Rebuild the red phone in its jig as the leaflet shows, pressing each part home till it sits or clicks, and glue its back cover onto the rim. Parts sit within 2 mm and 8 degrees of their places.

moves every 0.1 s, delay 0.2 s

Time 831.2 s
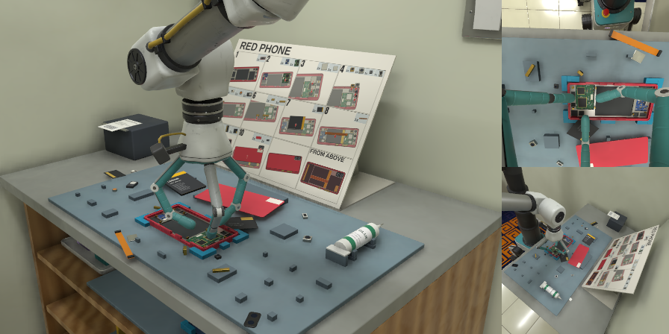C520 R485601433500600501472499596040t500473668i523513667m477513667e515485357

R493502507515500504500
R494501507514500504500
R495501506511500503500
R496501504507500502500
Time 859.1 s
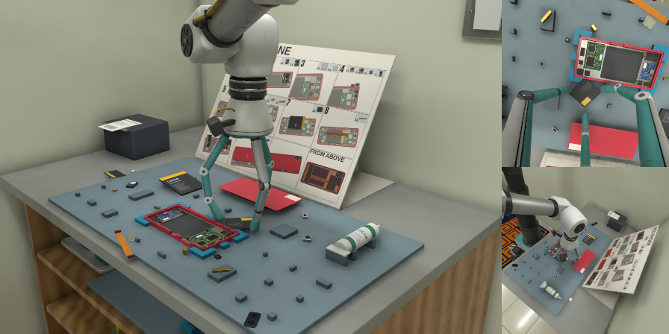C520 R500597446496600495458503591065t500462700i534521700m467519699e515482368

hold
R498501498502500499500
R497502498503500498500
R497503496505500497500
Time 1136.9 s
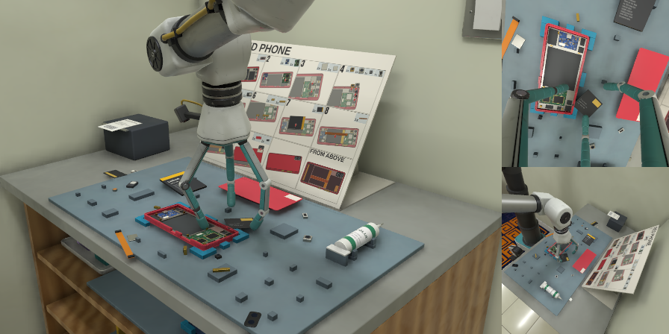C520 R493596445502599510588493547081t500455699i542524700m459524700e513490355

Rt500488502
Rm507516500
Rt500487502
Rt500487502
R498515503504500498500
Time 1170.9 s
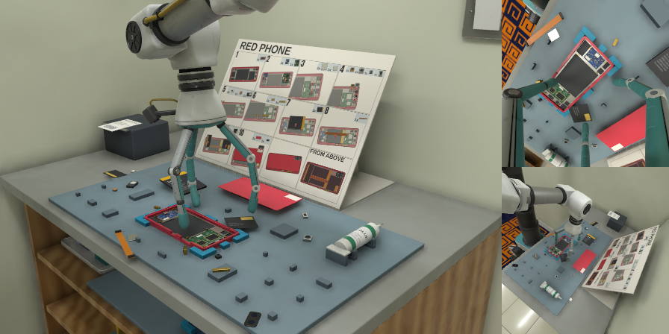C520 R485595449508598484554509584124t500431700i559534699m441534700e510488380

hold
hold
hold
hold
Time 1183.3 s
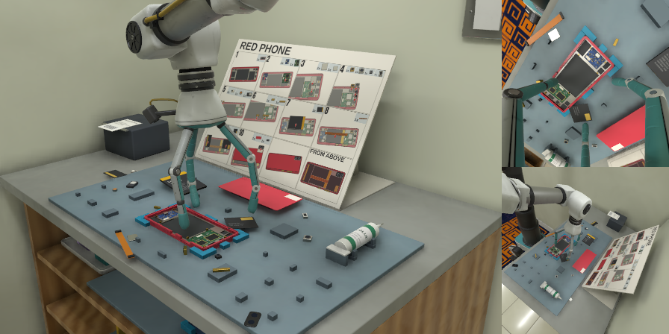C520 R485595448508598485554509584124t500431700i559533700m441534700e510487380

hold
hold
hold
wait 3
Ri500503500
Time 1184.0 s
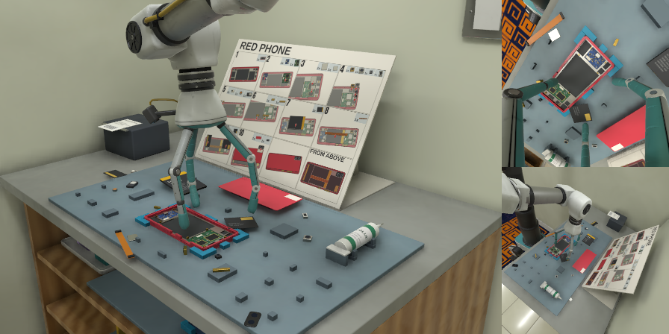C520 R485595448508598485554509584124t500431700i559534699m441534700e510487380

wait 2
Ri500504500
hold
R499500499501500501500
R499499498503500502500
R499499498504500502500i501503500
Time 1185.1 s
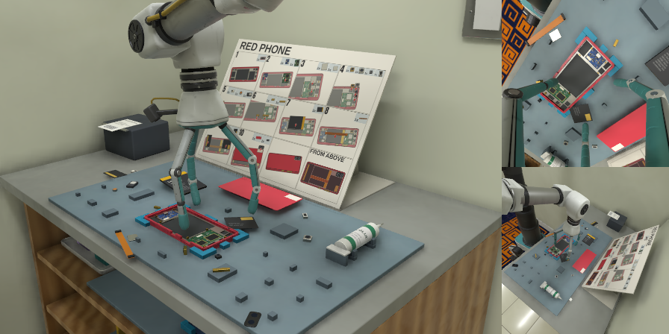C520 R485594448506599488553507584125t500431700i560536700m441534700e511487377

R498500500499500499500
R498502500497500498500
R498503501496500497500
R498503501496500498500
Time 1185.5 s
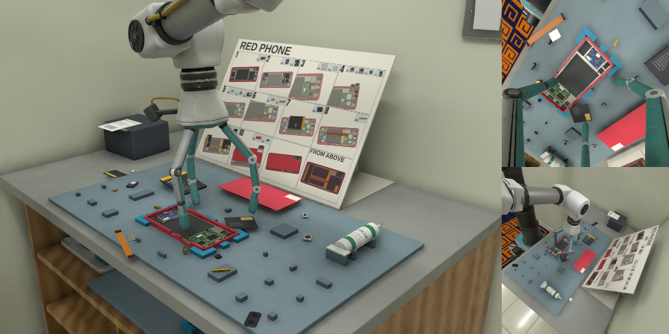C520 R485594448506599488553507584124t500431700i559535699m441534700e511487377

hold
hold
hold
hold
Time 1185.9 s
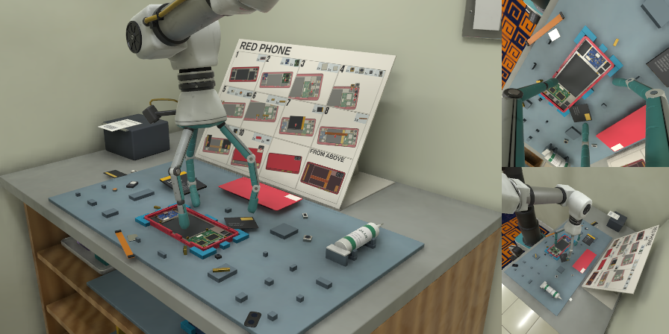C520 R485595448508598484553509584124t500431700i559534699m441534700e510487380

hold
hold
hold
hold
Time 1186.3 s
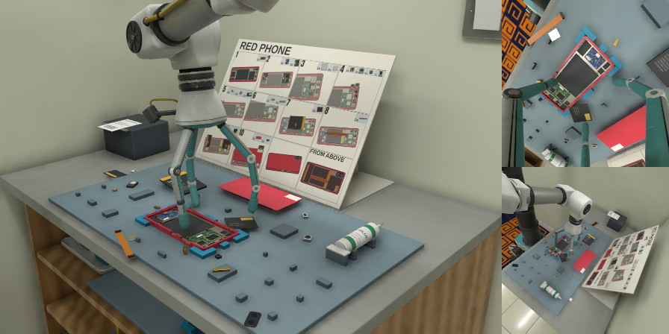C520 R485595448508598484553509584124t500431700i559534699m441534700e510487380

hold
hold
hold
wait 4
Ri500499501
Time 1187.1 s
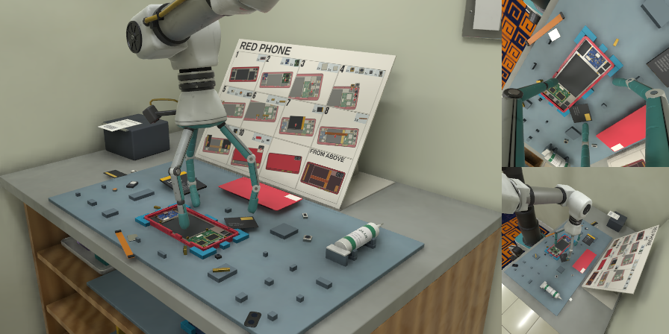C520 R485595448508598484553509584124t500431700i559534699m441534700e510487380

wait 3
R499501498502500500500
R499499498504500501500
hold
R499499499502500501500
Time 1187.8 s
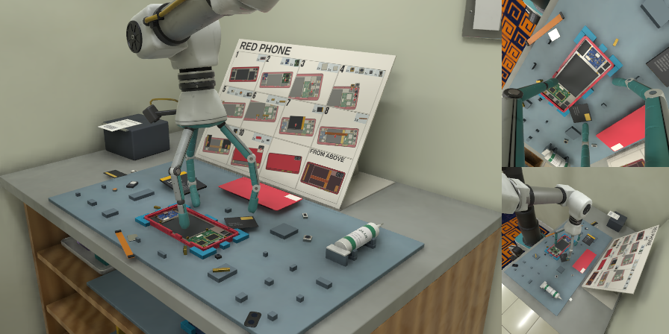C520 R485595449508599485553508584124t500431700i559534700m441534700e510487380

R498500499i500501500
hold
hold
Ri500500499
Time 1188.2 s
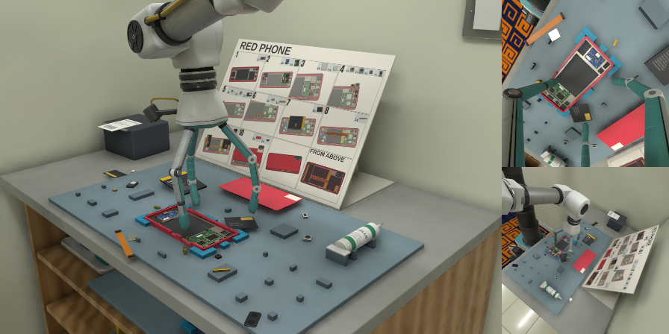C520 R486594448507599488553506584124t500431700i559534700m441534700e511487377

hold
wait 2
R498502501498500499500
R498503501496500498500
R498503501495500498500
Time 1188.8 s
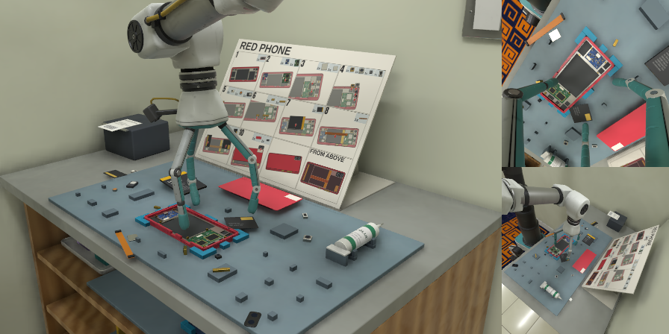C520 R485594448507599488553507584124t500431700i559534699m441534700e511487377

hold
hold
hold
Ri500500501
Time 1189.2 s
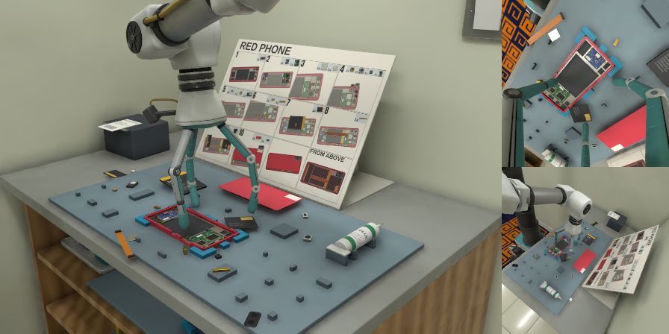C520 R485595448508598484553509584124t500431700i559534699m441534700e510488380

hold
hold
hold
hold
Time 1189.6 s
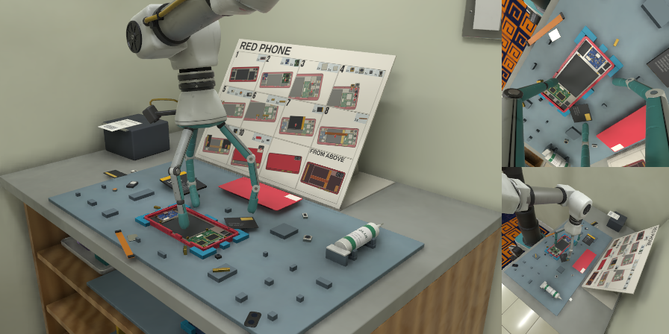C520 R485595448508598484553509584124t500431700i559534699m441534700e510488380

hold
hold
hold
Ri500501501
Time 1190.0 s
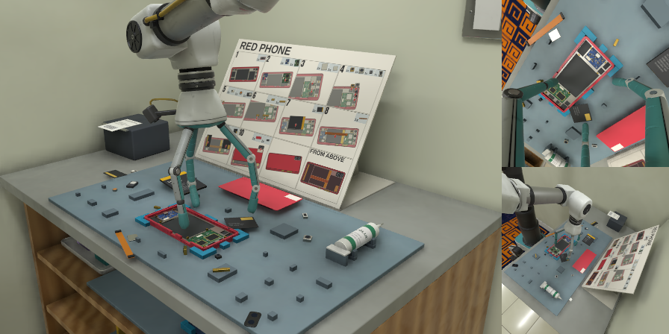C520 R485595448508598484553509584124t500431700i559534700m441534700e510488380

Ri500501500
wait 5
R499501499500500499500
R499500499502500500500
R499499498504500501500
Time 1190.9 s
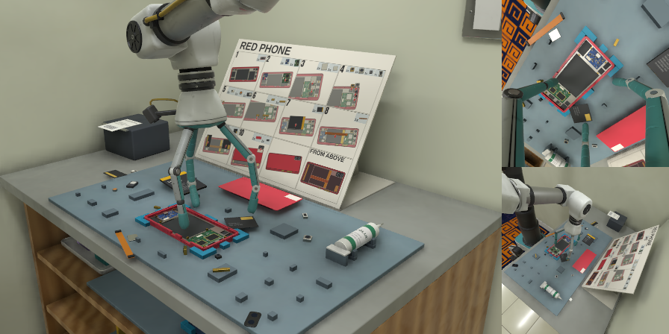C520 R485595448508598484553509584124t500431700i559534699m441534700e510488380

R499499498504501502500
hold
hold
R498500500500500500500i500499500
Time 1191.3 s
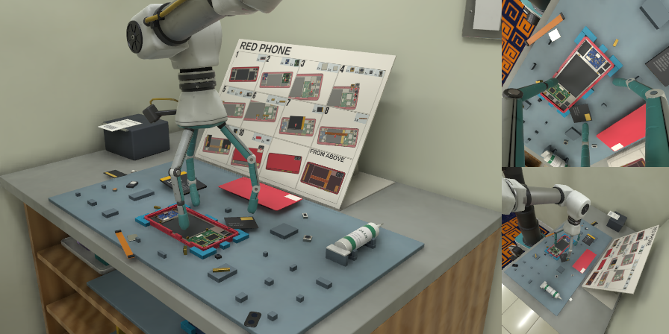C520 R485594448507599487553507584124t500431700i559535699m441534700e511487377

hold
hold
hold
hold
hold
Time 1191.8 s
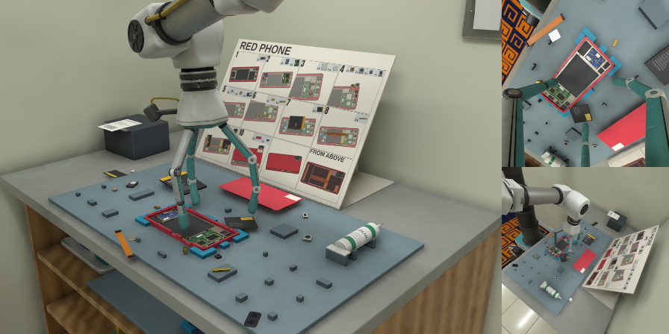C520 R485594448506599488554507584124t500431700i560534699m441534700e511487377

hold
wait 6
R498502501498500499500
R498503501496500498500
R498503501495500497500
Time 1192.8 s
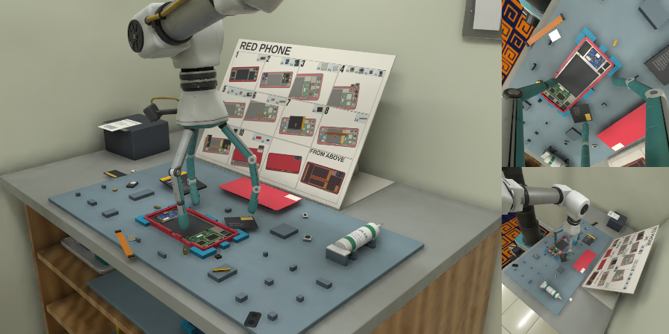C520 R485594448506599488554507584124t500431700i560534699m441534700e511487377

R499502500497500498500
R499501499
Ri500501500
hold
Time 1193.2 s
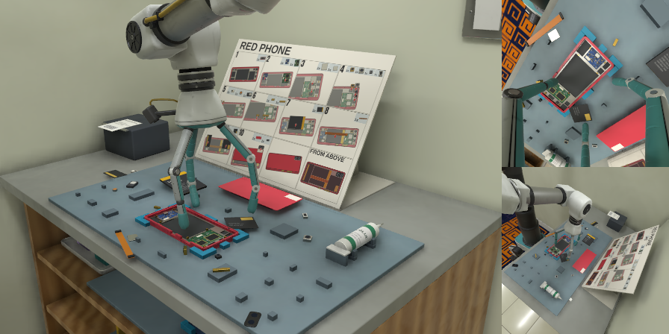C520 R485595449508598484554509584124t500431700i559533699m441534700e510488380

hold
Ri499501501
hold
Ri498501501
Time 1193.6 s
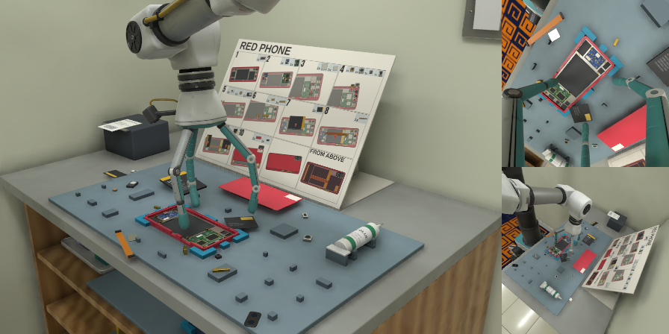C520 R485595448508598484554509584125t500431700i560534699m441534700e510488380

hold
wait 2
Ri498501500
hold
hold
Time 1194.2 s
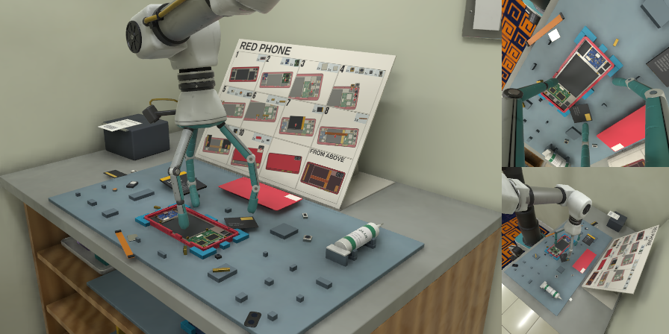C520 R485595448508598485554509584124t500431700i560534700m441534700e510488380

hold
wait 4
R499500499502500501500i497501501
R499499498504500502500
hold
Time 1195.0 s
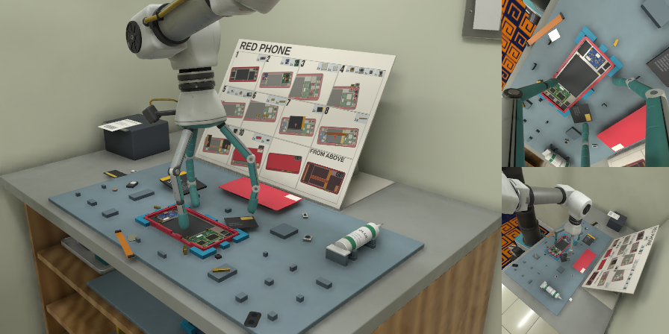C520 R485595448508598485554509584124t500431700i560534699m441534700e510488380

Ri501499500
Ri502499499
hold
hold
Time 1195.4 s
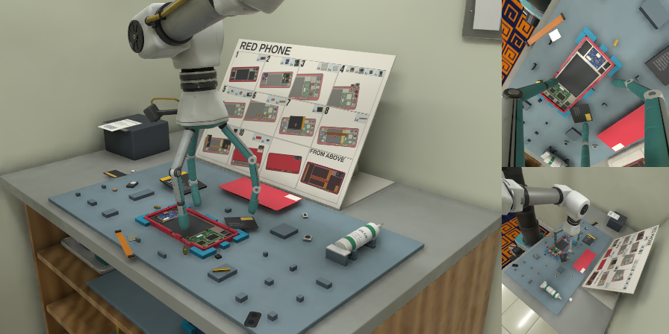C520 R485594448506599488554507584123t500431700i557535700m441534700e511488377

hold
R499501500498500498500
R498503501496500497500
hold
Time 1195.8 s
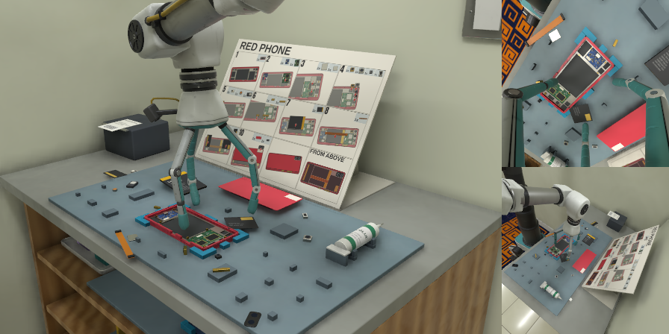C520 R485594448506599488554507584124t500431700i559534699m441534700e511488377

R498502501497500499500
hold
hold
hold
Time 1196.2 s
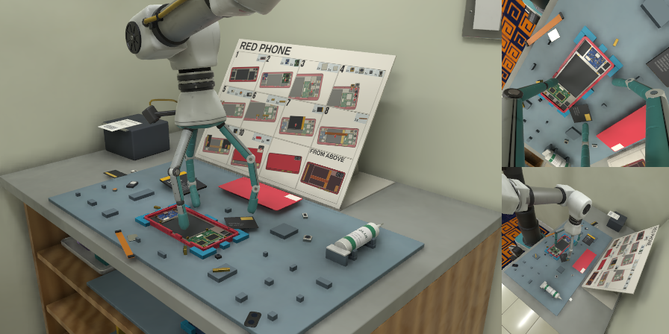C520 R485595448508598484554509584124t500431700i558534699m441534700e510488380

Ri501501501
hold
Ri502501501
hold
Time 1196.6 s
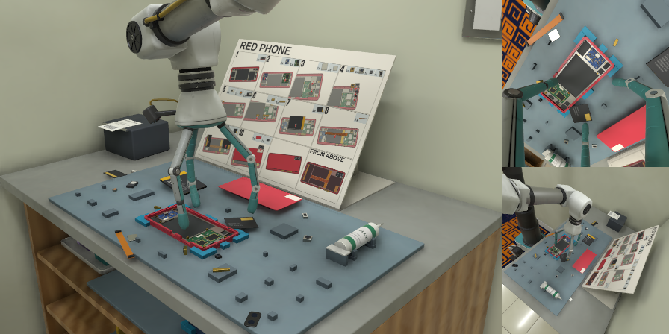C520 R485595448508598484554509584124t500431700i558534699m441534700e510488380

Ri502501500
R499502499499500499500
hold
Ri502501500
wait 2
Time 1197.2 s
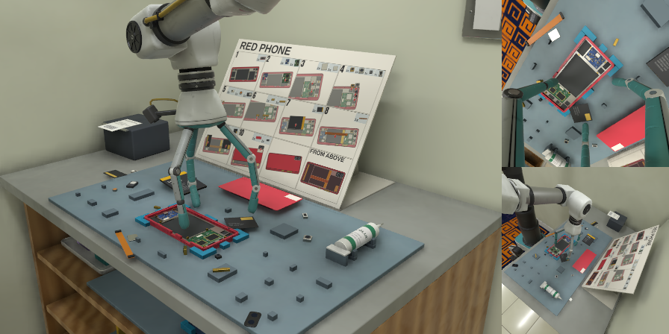C520 R485595448508598484554509584124t500431700i559534700m441534700e510488380

hold
Ri502502500
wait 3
R499500499502500501500
R499499498504500502500
hold
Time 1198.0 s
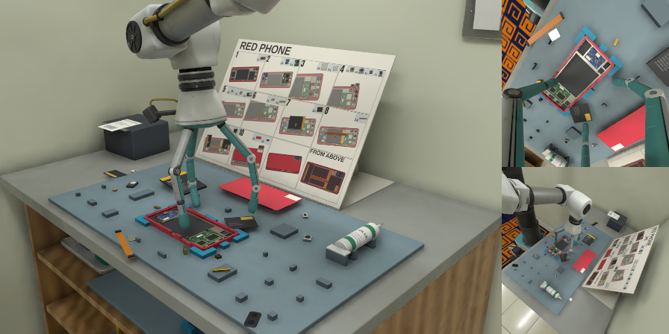C520 R485595448508598484554509584124t500431700i559534700m441534700e510488380

Ri499500500
Ri499499500
hold
Ri499499500
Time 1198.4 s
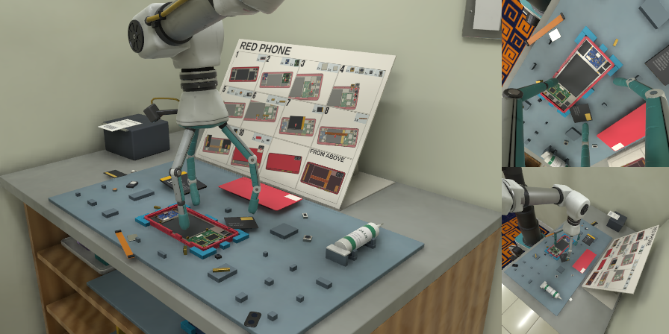C520 R486594448506599488554507584125t500431700i561535700m441534700e511488377

hold
hold
R498502500498500499500
R498503501496500498500
R498503501496500497500
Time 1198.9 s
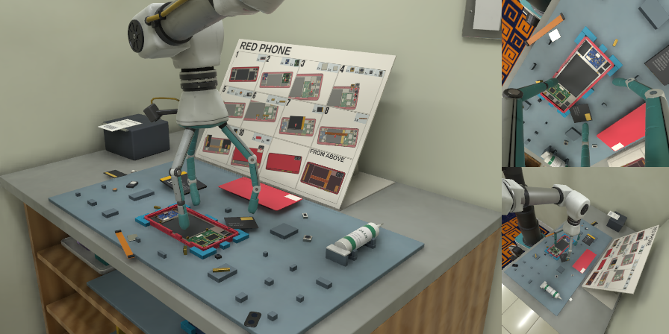C520 R485594448506599488554507584124t500431700i559534700m441534700e511488377

R498501501497500498500
hold
hold
hold
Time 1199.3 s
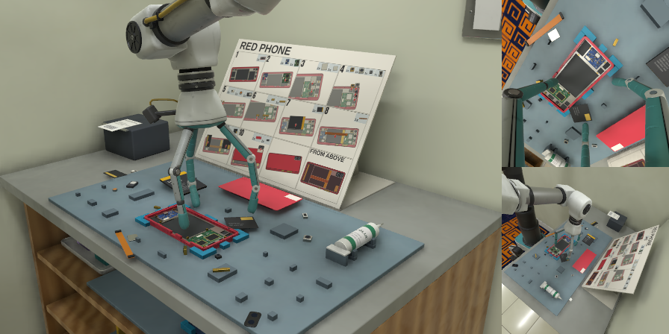C520 R485595449508598484554509584124t500431700i559534699m441534700e510488380

hold
Ri501501500
hold
hold
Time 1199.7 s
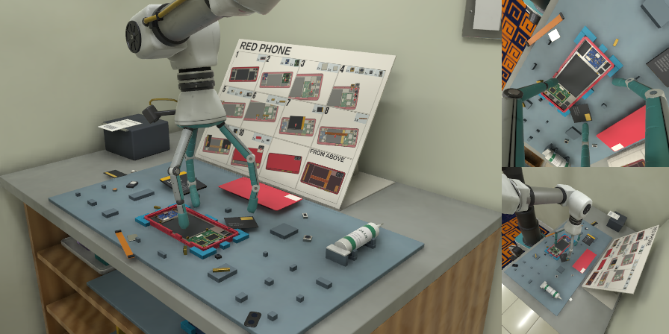C520 R485595448508598484554509584124t500431700i559534699m441534700e510488380

hold
hold
hold
hold
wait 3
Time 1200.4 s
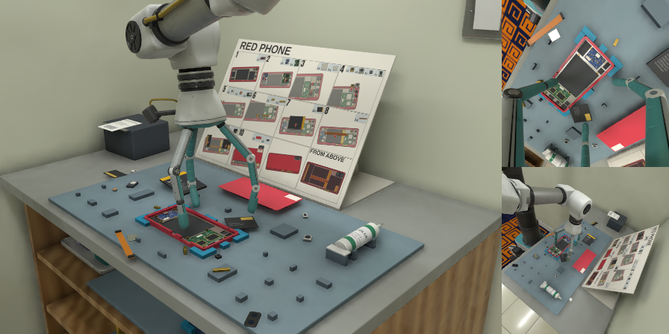C520 R485595448508598484554509584124t500431700i559534699m441534700e510488380

hold
Ri501501500
hold
R499502499500500500500
R499500498502500501500e502497498
